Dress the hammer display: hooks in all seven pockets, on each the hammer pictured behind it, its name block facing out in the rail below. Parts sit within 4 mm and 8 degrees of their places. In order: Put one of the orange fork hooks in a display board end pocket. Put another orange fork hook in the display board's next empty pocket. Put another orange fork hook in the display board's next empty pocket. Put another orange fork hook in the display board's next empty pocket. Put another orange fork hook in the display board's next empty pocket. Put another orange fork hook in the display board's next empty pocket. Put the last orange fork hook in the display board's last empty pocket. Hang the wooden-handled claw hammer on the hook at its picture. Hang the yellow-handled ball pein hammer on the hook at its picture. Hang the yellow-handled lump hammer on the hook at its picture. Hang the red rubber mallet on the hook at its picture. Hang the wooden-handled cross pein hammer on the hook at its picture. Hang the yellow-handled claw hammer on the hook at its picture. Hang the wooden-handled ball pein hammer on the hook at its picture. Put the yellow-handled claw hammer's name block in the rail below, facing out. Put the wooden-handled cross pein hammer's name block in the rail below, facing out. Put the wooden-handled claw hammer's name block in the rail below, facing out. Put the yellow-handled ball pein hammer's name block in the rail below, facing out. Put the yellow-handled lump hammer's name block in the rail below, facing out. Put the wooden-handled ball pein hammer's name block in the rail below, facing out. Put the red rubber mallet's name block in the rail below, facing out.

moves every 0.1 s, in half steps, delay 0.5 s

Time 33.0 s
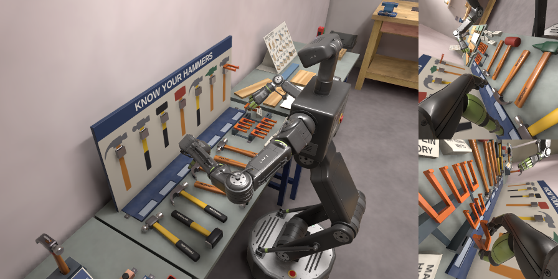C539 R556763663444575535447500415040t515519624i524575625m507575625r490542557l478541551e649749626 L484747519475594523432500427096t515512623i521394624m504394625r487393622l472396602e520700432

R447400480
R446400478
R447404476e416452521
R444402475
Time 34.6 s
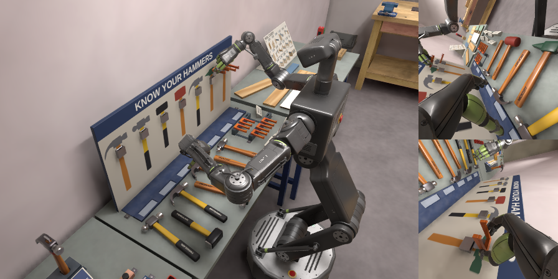C539 R508700654445577534447500415040t515519624i524575625m507575625r490542556l478541551e595712643 L484748519475594523432500427096t515512623i521394624m504394625r487393622l472396602e520699431

hold
hold
R505498502
hold
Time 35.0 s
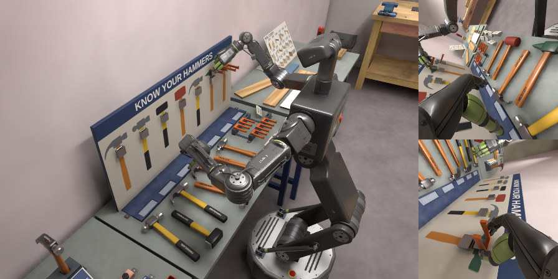C539 R507700655445576534447500415040t515519624i524575625m507575625r490542556l478541551e594712642 L484747519475594523432500427096t515512623i521394624m504394625r487393622l472396602e520699431

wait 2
R501508502501502502500
R499518503502504504500
R499524503
R501526502
R503528501
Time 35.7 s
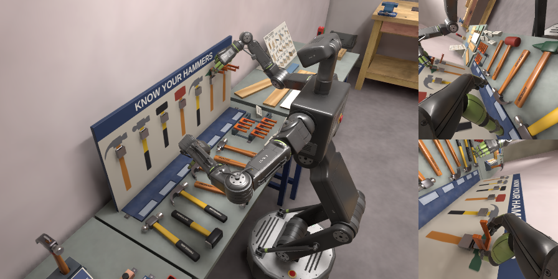C539 R507700655445576534447500415040t515519624i524575625m507575625r490542556l478541551e595712642 L484747519475594523432500427096t515512623i521394624m504394625r487393622l472396602e520699431

R504528500
R504526500
R504522500
R504512500
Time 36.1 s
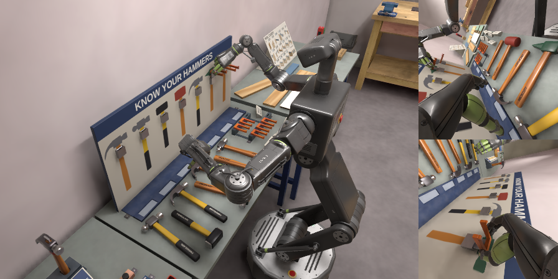C539 R507705655445575536446500416040t515519624i524575625m507575625r490542556l478541551e596716642 L484747519475594523432500427096t515512623i521394624m504394625r487393622l472396602e520699431

hold
hold
Rt502522495i499488498m499489497r500501500
Rt501507499i499496499m500496499r500501500
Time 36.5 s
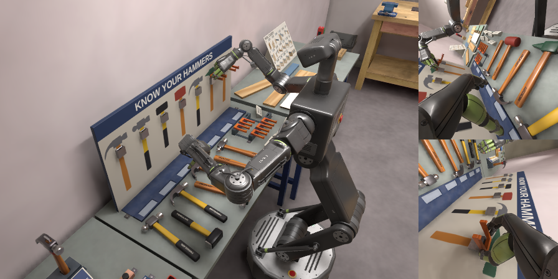C539 R507711655444575536446500416040t515519624i524575625m507575625r490542556l478541551e598720641 L484747519475594523432500427096t515512623i521394624m504394625r487393622l472396602e520699431

R503496501t500499500i500501500m500501500r500499500
R504494500t500497500i500503500m500503500r500499500
R516482492t500496500i500505500m500505500
R527470486t500493500i500507500m500507500r500499504l500499501
R530466484t500495500i500504500m500503500l500498505
R528468485t500498500i500501500r500499507l501498505
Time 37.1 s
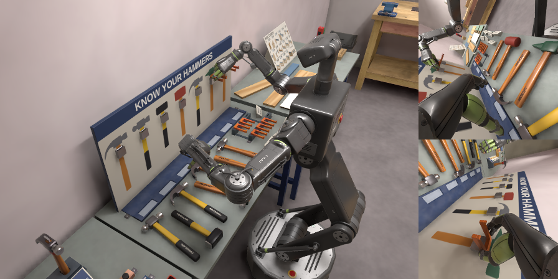C539 R507712655445575536446500416043t515518624i524576625m506576625r490543556l478541551e599720641 L484747519475594523432500427096t515512623i521394624m504394625r487393622l472396602e520699431

R518480491l500499502
Rt500501500r500500504l501499503
Rl500500502
Rr500500502
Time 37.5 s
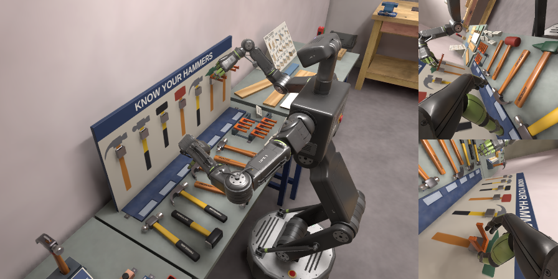C539 R511707653445575536446500416055t515512624i524582626m506582625r490541559l478540553e600720642 L484747519475594523432500427096t515512623i521394624m504394625r487393622l472396602e520699431

R506498499l500500502
R523500497499500498500e506508499
R546502497498500496500
R569500498495500496500
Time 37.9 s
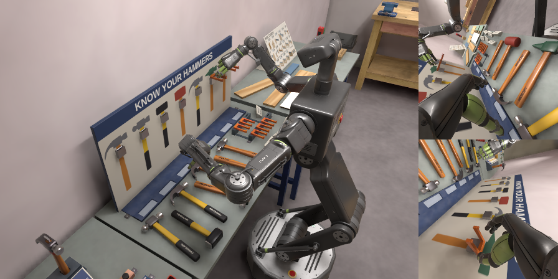C539 R513705652445575536446500416054t515512624i524582626m506581625r490541565l479539558e600719643 L484747519475594523432500427096t515512623i521394624m504394625r487393622l472396602e520699432

R589504497495500496500
R595522496497500495500
R594544494496500493500
R590560496e580550490
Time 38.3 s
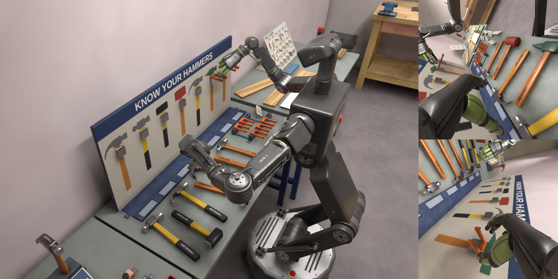C539 R517705651446576536446501416054t515512624i524582626m506581625r490540566l479539559e603721643 L484747519475594523432500427096t515512623i521394624m504394625r487393622l472396602e520699431

R584568497496498497500
R580574497496498497500
R575576497498500496500
R575578497
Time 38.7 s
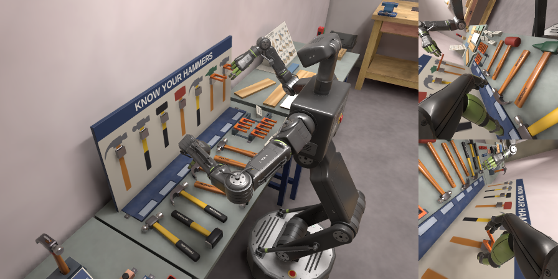C539 R536710650448579534446500416054t515512624i524582626m506581625r490540566l479539559e617727645 L484747519475594523432500427096t515512623i521394624m504394625r487393622l472396602e520699431

R572580496e580548445
R571582497501500502500
R566584497
R564586498504500503500
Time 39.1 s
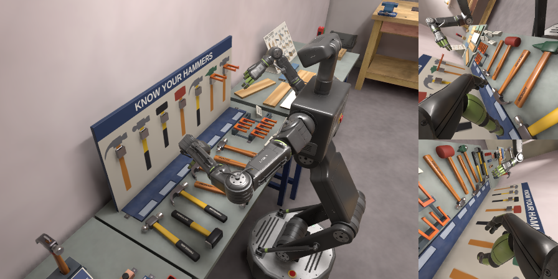C539 R553726649449580532446500416054t515512624i524582626m506581625r490540566l479539559e637738639 L484747519475594523432500427096t515512623i521394624m504394625r487393622l472396602e520699432

R562588497504500503500
R561592495504500503500e552528414
R555590496505500504500
R542588498503500505500
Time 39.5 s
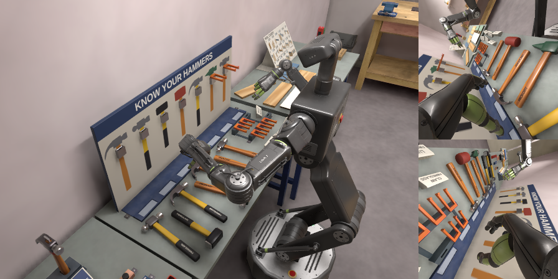C539 R568744649449580532446499416054t515512624i524582626m506581625r490540566l479539559e654748626 L484747519475594523432500427096t515512623i521394624m504394625r487393622l472396602e520699432

R527578500502500504500
R513564500
R504546498
R502522499
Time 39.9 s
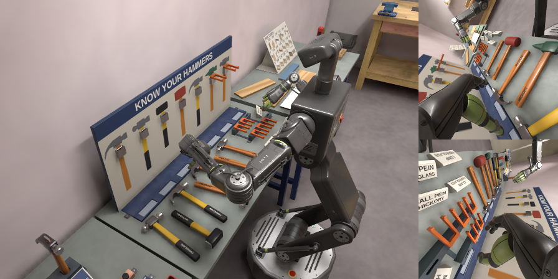C539 R581764648446577534447500415054t515512624i524582626m506581625r490540566l479539559e666754608 L484747519475594523432500427096t515512623i521394624m504394625r487393622l472396602e520699432

R502506499
hold
hold
hold
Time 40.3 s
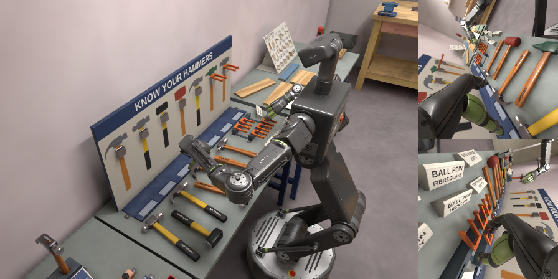C539 R584778648444575535447500415054t515512624i524582626m506581625r490540566l479539559e669756600 L484747519475594523432500427096t515512623i521394624m504394625r487393622l472396602e520699432

hold
R498498501
R498498501501500502500
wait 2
R502512499500498500500
R501524497
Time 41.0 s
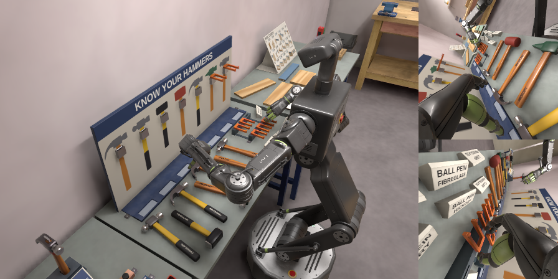C539 R584779648445576535447500415054t515512624i524582626m506581625r490540566l479539559e669756600 L484747519475594523432500427096t515512623i521394624m504394625r487393622l472396602e520699432

R501530497501498502500
R502526499e494508488
R503514501
hold
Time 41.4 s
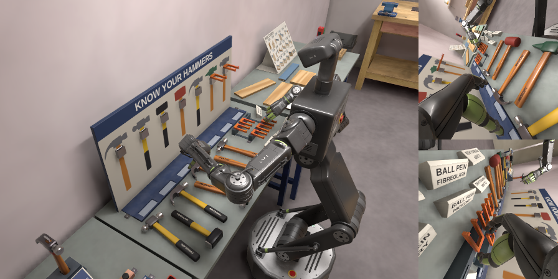C539 R584779648444575535447500415054t515512624i524582626m506581625r490540566l479539559e669756599 L484747519475594523432500427096t515512623i521394624m504394625r487393622l472396602e520699432

hold
hold
Rt500505500i500495500m500495500
hold
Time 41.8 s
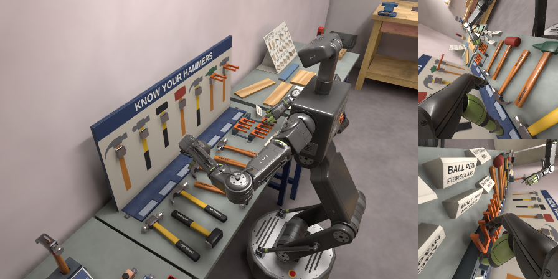C539 R584785648443575534448500415054t515512624i524581626m506581625r490540566l479539559e668757597 L484747519475594523432500427096t515512623i521394624m504394625r487393622l472396602e520700432

Rt500505500i500495500m500495500
Rt500504500i500494500m500495500
Rt500504500i500494500m500495500
Rt500505499i499497499m500497499
Rt501517496i499493498m500493497r500500497l501501498
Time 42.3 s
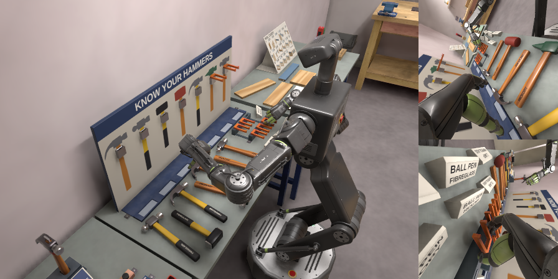C539 R584785648443575535448500415047t515516624i524578626m506578625r490540566l479539559e668757597 L484747519475594523432500427096t515512623i521394624m504394625r487393622l472396602e520700432

Rt502527493i498488497m499488496
Rt502528493i498486497m499487496r500500497l501500497
Rt502528493i498484497m500485496r500500497l500500498
Rl500500498
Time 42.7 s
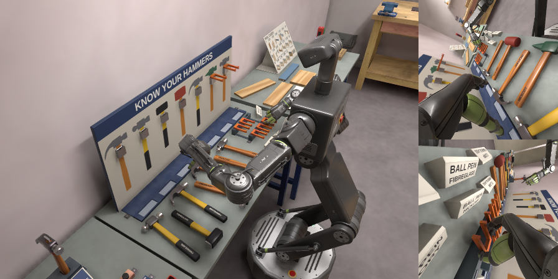C539 R584785648443575535448500415043t515517625i524575626m506575626r490540566l479539559e668757597 L484747519475594523432500427096t515512623i521394624m504394625r487393622l472396602e520700432

Rr500500497l500500498
R502500499i499485497r500500497l501501498
hold
Rt502529492r500501497l500501498
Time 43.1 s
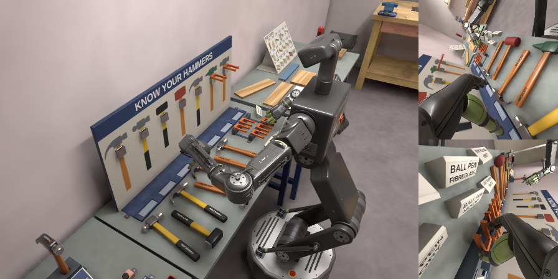C539 R584785648443575535448500415040t515519624i523575625m506574625r490540562l479539556e668757597 L484747519475594523432500427096t515512623i521394624m504394625r487393622l472396602e520700432

hold
hold
R502480499r499501499l500501498
R502458499
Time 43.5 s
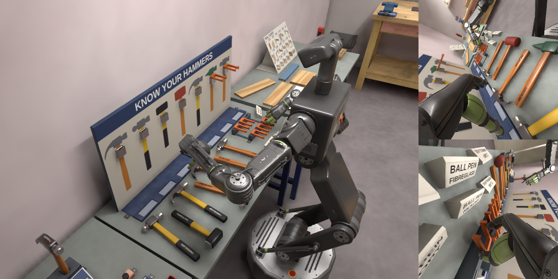C539 R584785648443574535448500415040t515519624i524574625m507574625r491541558l479540553e668757597 L484747519475594523432500427096t515512623i521394624m504394625r487393622l472396602e520700432

R502440499
R496434497t503529492r500501499
R477426494
R456420489e470498543
R440418484e454500551
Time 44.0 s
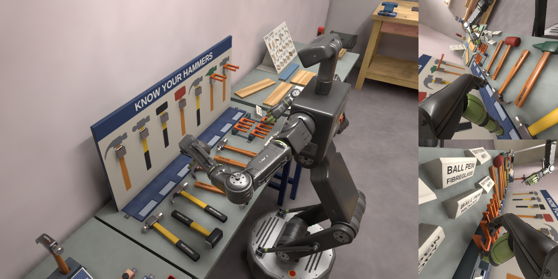C539 R584781648443575535448500415040t515519624i524574625m507574625r490542557l478541551e668757598 L484747519475594523432500427096t515512623i521394624m504394625r487393622l472396602e520700432

R429422481499500498500e442498557
R425426478
R423426477
R424428474
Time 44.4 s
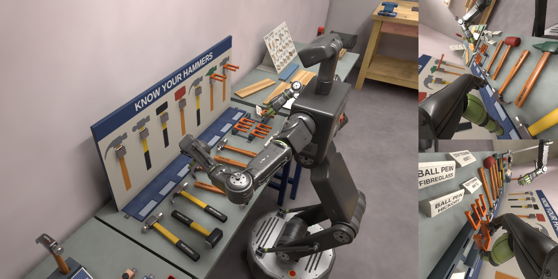C539 R579765646443575535448500415040t515519624i524574625m507574625r490543556l478542551e666755605 L484747519475594523432500427096t515512623i521394624m504394625r487393622l472396602e520700432

R423428473
R422430471e404480545
R422430471e398476537
R422430471e395468532
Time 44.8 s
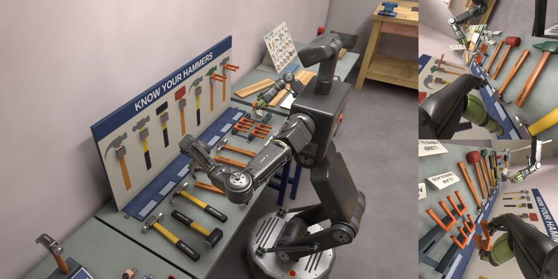C539 R563750642444576535448501415040t515519624i524574625m507574625r490543556l478542551e652754618 L484747519475594523432500427096t515512623i521394624m504394625r487393622l472396602e520699432

R422430471500500500500e397462524
R423432468e397458515
R423432468e398454508
R421434469t504529492
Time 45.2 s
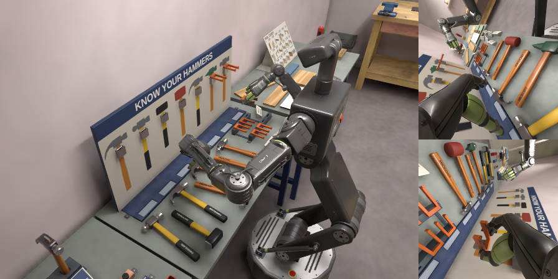C539 R545735636445576535447501415040t515519624i524574625m507574625r490543556l478542551e632749629 L484748519475594523432500427096t515512623i521394624m504394625r487393622l472396602e520700432

R421434469
R421434469498500501500
R420436472
R419442474
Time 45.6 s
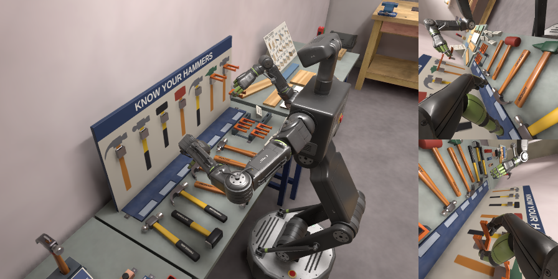C539 R528720629445576535447501415040t515519624i524574625m507574625r490543556l478542551e610740633 L484748519475594523432500427096t515512623i521394624m504394625r487393622l472396602e520699432

R417448480e442432492
R424466497e460436501
R432486513e477446508
R448502522e487466505
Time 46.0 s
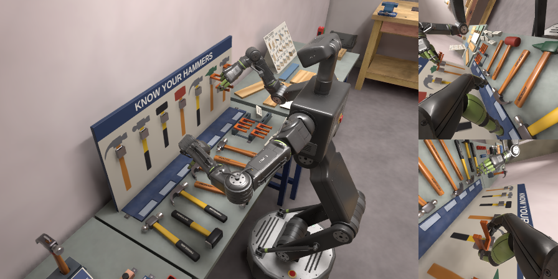C539 R510707622446577535447501415040t516519624i524574625m507574625r490543556l478542551e590727631 L484747519475594523432500427096t515512623i521394624m504394625r487393622l472396602e520699432

R465506525
R483506515
R497502506501500502500
hold
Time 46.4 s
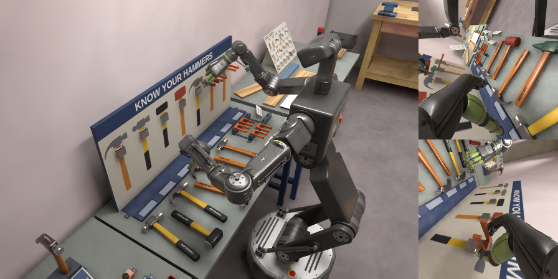C539 R492700620446577535447501415040t516519624i524574625m507574625r490543556l478542551e581713631 L484748519475594523432500427096t515512623i521394624m504394625r487393622l472396602e520699432

hold
hold
hold
R504496503
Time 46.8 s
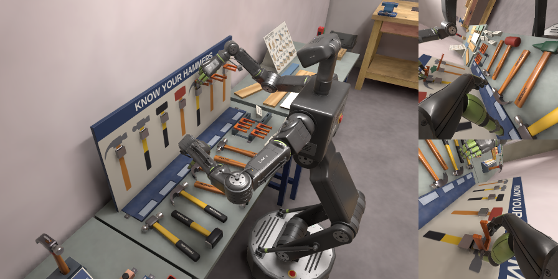C539 R487701624446576535447501415040t516519624i524574625m507574625r490543556l478542551e579711630 L484747519475594523432500427096t515512623i521394624m504394625r487393622l472396602e520699431

hold
R505496502
hold
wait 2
R504506500501500502500
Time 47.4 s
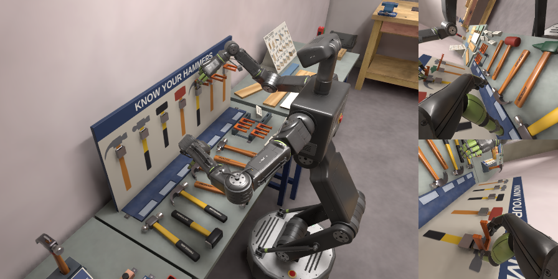C539 R487701624445576535447501415040t516519624i524574625m507574625r490543556l478542551e580711631 L484747519475594523432500427096t515512623i521394624m504394625r487393622l472396602e520699431

R504516500500500504500
R503524501500498504500
R503524501
R504526500
R504524500
R504524500
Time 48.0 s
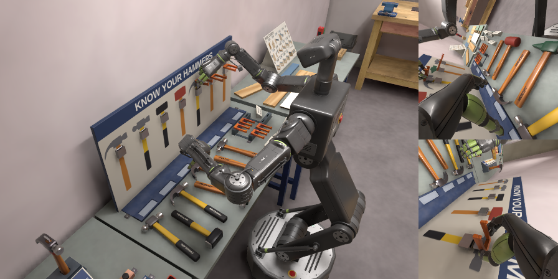C539 R487702624445576535447501415040t516519624i524574625m507574625r490543556l478542551e581713631 L484747519475594523432500427096t515512623i521394624m504394625r487393622l472396602e520699431

R503522501
R503514501
hold
hold
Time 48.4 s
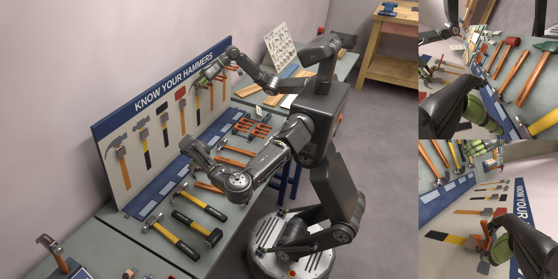C539 R487708624443575535448500415040t516519624i524574625m507574625r490543556l478542551e583717631 L484747519475594523432500427096t515512623i521394624m504394625r487393622l472396602e520699431

hold
R503498501t501515497i499493499m499493498
R503496501t500501500i500500501m500499500
Rt500498500i500502500m500502500
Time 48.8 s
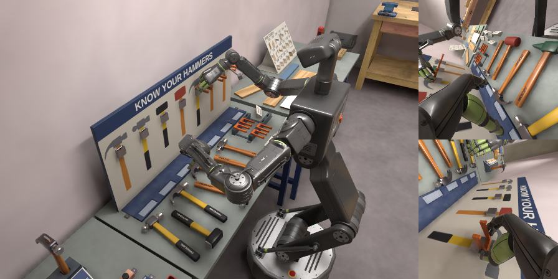C539 R487712624443575535448500415040t516519624i524574625m507574625r490543556l478542551e584719630 L484747519475594523432500427096t515512623i521394624m504394625r487393622l472396602e520699431

R504494500t500496500i500504500m501504500
R514482493t500494500i500507499m500507500r500499502l500499501
R527470486t499495500i500505500r500497503l500498505
R532466483t499498500i500502500m500503500r500498506l500499504
R528468485r500499504l501498504
R518480491r500500503l501499504
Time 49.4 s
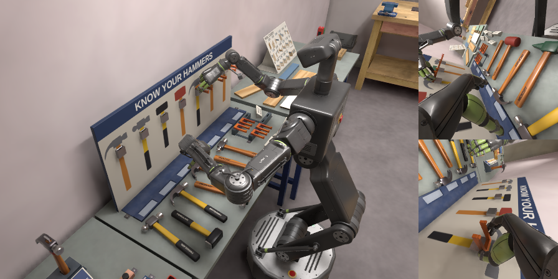C539 R487711624444575535448500415045t516516624i524576626m506576626r490543556l478542551e584719630 L484747519475594523432500427096t515512623i521394624m504394625r487393622l472396602e520699432

Rr500500502l501499504
Rr500500502
Rr500500502
R505498502r500500502
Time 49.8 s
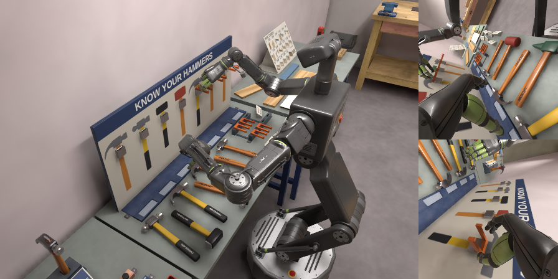C539 R492706621443575535448500415055t515512624i524582626m507582626r490540560l478540555e584718632 L484747519475594523432500427096t515512623i521394624m504394625r487393622l472396602e520699431

R522494507499500498500r500500502
R541492515497500495500
R562486524496500493500
R578484529494500492500
